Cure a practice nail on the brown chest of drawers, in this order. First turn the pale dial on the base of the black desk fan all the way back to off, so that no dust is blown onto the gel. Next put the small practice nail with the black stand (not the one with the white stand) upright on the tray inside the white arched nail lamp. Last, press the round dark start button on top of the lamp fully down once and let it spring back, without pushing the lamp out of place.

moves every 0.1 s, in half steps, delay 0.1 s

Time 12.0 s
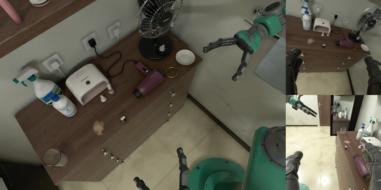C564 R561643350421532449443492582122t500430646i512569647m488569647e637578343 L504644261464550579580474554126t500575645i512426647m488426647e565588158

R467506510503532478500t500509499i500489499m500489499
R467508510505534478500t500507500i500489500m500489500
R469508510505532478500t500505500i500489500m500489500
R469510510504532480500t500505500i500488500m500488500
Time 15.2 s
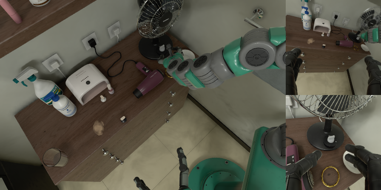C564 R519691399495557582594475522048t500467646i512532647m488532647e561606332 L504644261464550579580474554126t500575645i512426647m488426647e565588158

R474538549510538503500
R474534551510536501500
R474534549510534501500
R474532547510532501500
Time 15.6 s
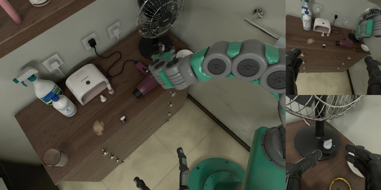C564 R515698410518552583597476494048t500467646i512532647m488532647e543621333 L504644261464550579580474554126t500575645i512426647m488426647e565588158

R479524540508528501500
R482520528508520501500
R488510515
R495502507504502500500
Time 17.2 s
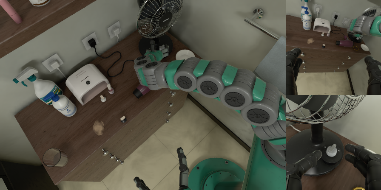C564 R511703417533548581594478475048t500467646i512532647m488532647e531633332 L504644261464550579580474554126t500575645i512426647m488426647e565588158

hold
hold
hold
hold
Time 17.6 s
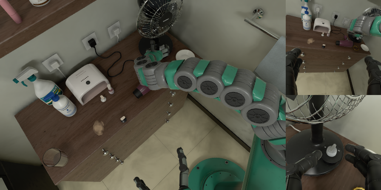C564 R511703417533548581594478475048t500467646i512532647m488532647e531633332 L504644261464550579580474554126t500575645i512426647m488426647e565588158

hold
hold
hold
hold
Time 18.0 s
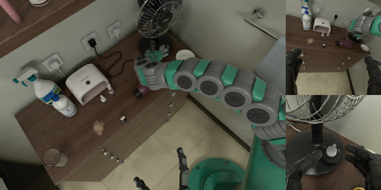C564 R511703417533548581594478475048t500467646i512532647m488532647e531633332 L504644261464550579580474554126t500575645i512426647m488426647e565588158

hold
hold
hold
hold
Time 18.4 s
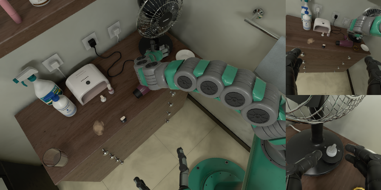C564 R511703417533548581594478475048t500467646i512532647m488532647e531633332 L504644261464550579580474554126t500575645i512426647m488426647e565588158

hold
hold
R503510510502500500500t500502500i500498500m500498500
R508522521504500498500t500504499i500497500m500497500
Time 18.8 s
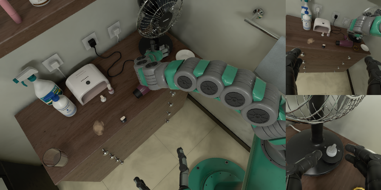C564 R511703418533548581594478475048t500467646i512532647m488532647e531634333 L504644261464550579580474554126t500575645i512426647m488426647e565588158

R510532531506502497500t500502500i500498500m500498500
R512536536508502497500
R510532531t500499500
R508524521504500498500
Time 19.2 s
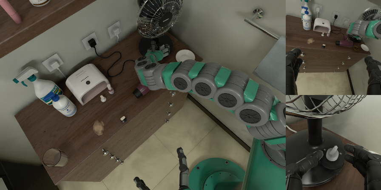C564 R513710424535544583593477472043t500469646i512530647m488530647e529643336 L504644261464550579580474554126t500575645i512426647m488426647e565588158

R503512508
R502504502
hold
hold
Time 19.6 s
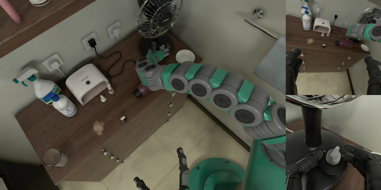C564 R514712426535542583593477472044t500469646i512530647m488530647e528644337 L504644261464550579580474554126t500575645i512426647m488426647e565588158

hold
hold
hold
hold
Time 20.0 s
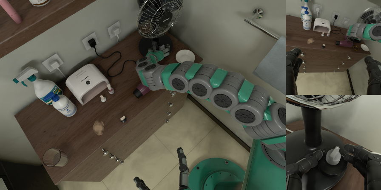C564 R514712426535542583593477472044t500469646i512530647m488530647e528644337 L504644261464550579580474554126t500575645i512426647m488426647e565588158

hold
hold
hold
hold
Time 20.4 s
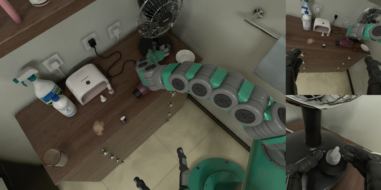C564 R514712426535542583593477472044t500469646i512530647m488530647e528644337 L504644261464550579580474554126t500575645i512426647m488426647e565588158

hold
hold
hold
hold
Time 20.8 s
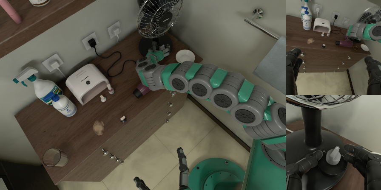C564 R514712426535542583593477472044t500469646i512530647m488530647e528644337 L504644261464550579580474554126t500575645i512426647m488426647e565588158

hold
Rt500503500i500497500m500497500
R502500500t500509500i500491500m500491500
Rt500512500i500488500m500488500
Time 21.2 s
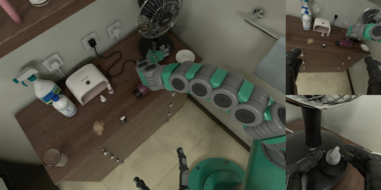C564 R514712426535542583593477472042t500470646i512529647m488529647e528644337 L504644261464550579580474554126t500575645i512426647m488426647e565588158

Rt500503499i500497499m500497499
Rt500501500i500499500m500499500
Rt500501500i500499500m500499500
Rt500507499i500495499m500495499
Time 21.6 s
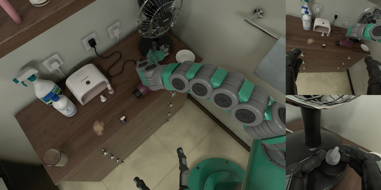C564 R514712426535542583593477472029t500476645i512522646m488522646e529644337 L504644261464550579580474554126t500575645i512426647m488426647e565588158

R500500500500498500500t500511497i500492498m500492498
R502500500500494500500t500513496i500491497m500490497
R502500500498486502500
R504500500494476501500m500490497
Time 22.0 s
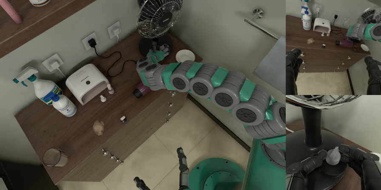C564 R514712426532542585594477475023t500479645i512518645m488520646e531642338 L504644261464550579580474554126t500575645i512426647m488426647e565588158

R504498500492468503500
R504498500490464503500i500494499
R504498502488462501500m500490497
R504498502488462501500
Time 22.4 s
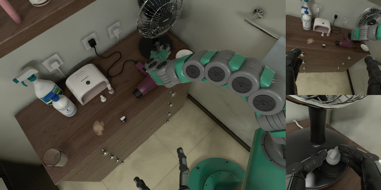C564 R514712426512547588597477499022t500480645i512517645m488520646e545632345 L504644261464550579580474553126t500575645i512426647m488426647e565588158

R504498502490462501500e566456534
R503498504490464501500
R505500505490462499500
R503500504490462499500
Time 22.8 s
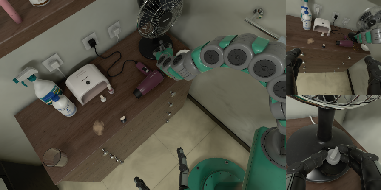C564 R514712426488552584594478527022t500480645i512518646m488521647e558624352 L504644261464550579580474553126t500575645i512426647m488426647e565588158

R503500504490462499500
R503500506490462499500
R503500506490462497500
R503500506490460497500
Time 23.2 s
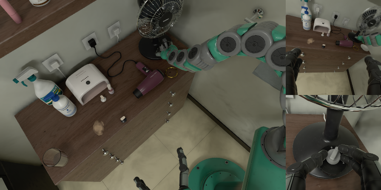C564 R514712426470557577584479549022t500480645i512517646m488521647e568621357 L504644261464550579580474553126t500575645i512426647m488426647e565588158

R501500506492460497500
R501500506493460495500
R501500506493460495500
R501500506494460497500
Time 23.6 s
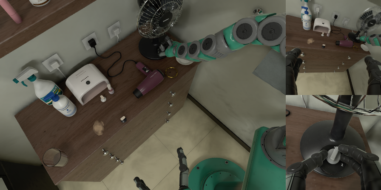C564 R515712426450562561564479574022t500481645i512518645m488521647e586619368 L504644261464550579580474553126t500575645i512426647m488426647e565588158

R499500506494460497500m500488496
R499502506497460496500
R499502506497462496500
R499502506497470496500
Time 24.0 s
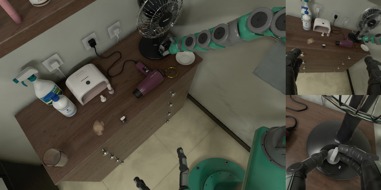C564 R515711426438565543541480589021t500480645i512517645m488520646e599622376 L504644261464550579580474553126t500575645i512426647m488426647e565588158

R500504502498478498500
Rm500491497
R496506502500494500500
hold
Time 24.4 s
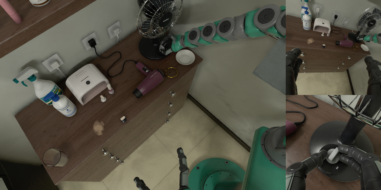C564 R515711427434566535530480594022t500480645i512517645m488519646e603624378 L504644261464550579580474554126t500575645i512426647m488426647e565588158

hold
hold
hold
hold
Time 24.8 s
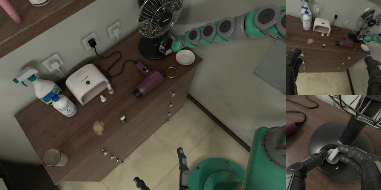C564 R515711427433566535529480594022t500480645i512517645m488519646e603624379 L504644261464550579580474554126t500575645i512426647m488426647e565588158

hold
hold
Rt500508497i500496499m500493498
Rt500502499i500499500m500498499
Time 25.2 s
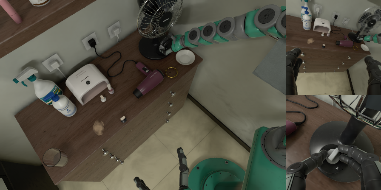C564 R515711427433566535529480594022t500480645i512517645m488519646e603624379 L504644261464550579580474554126t500575645i512426647m488426647e565588158

Rt500499500i500501500m500501500
Rt500498500i500501500m500501500
Rt500498500i500502500m500501500
Rt500497500i500503501m500502500
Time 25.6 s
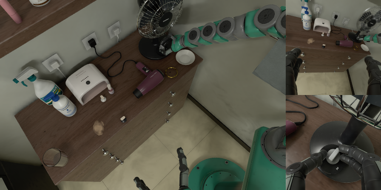C564 R515711427433566534529480594025t500478645i512519645m488522646e603624379 L504644261464550579580474554126t500575645i512426647m488426647e565588158

Rt500493500i500507501m500506500
Rt500492500i500512502m500510500
Ri500512502m500507500
Ri500507501m500503500
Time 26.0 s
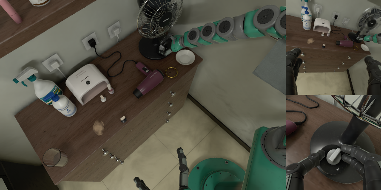C564 R515712427433566534528480594040t500471645i512527646m488529646e603625379 L504644261464550579580474554126t500575645i512426647m488426647e565588158

Ri500501500
Rt500499500
hold
Ri500499500
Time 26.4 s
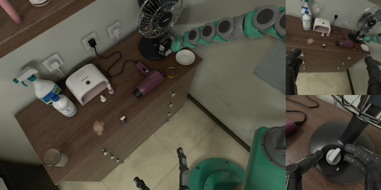C564 R515712427433566534528480594044t500469645i512531646m488530646e603625379 L504644261464550579580474554126t500575645i512426647m488426647e565588158

hold
hold
hold
hold
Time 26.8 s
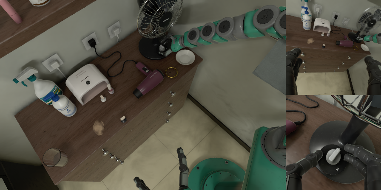C564 R515712427433566534528480594044t500469645i512530646m488530646e603625379 L504644261464550579580474554126t500575645i512426647m488426647e565588158

hold
hold
hold
hold
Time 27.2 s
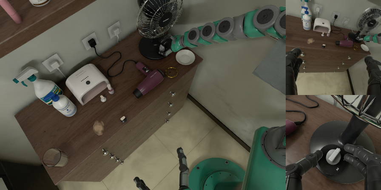C564 R515712427433566534528480594044t500469645i512530646m488530646e603625379 L504644261464550579580474554126t500575645i512426647m488426647e565588158

hold
hold
hold
hold
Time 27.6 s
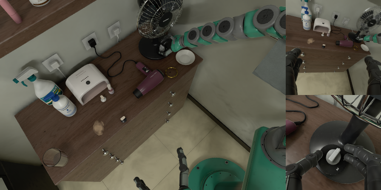C564 R515712427433566534528481594044t500469645i512530646m488530646e603625379 L504644261464550579580474554126t500575645i512426647m488426647e565588158

hold
hold
hold
hold
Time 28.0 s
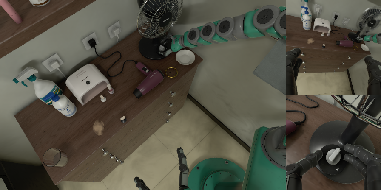C564 R515712427433566534528481594044t500469645i512530646m488530646e603625379 L504644261464550579580474554126t500575645i512426647m488426647e565588158

hold
hold
hold
hold
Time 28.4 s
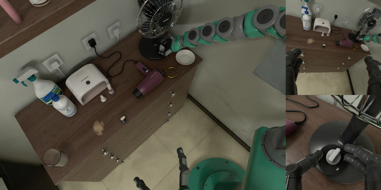C564 R515712427433566534528480594044t500469645i512530646m488530646e603625379 L504644261464550579580474554126t500575645i512426647m488426647e565588158

hold
hold
hold
hold
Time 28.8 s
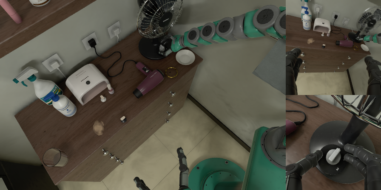C564 R515712427433566534528480594044t500469645i512530646m488530646e603625379 L504644261464550579580474554126t500575645i512426647m488426647e565588158

hold
hold
hold
R504490497500506500500 L493508509498498500500t500498500i500502500m500502500
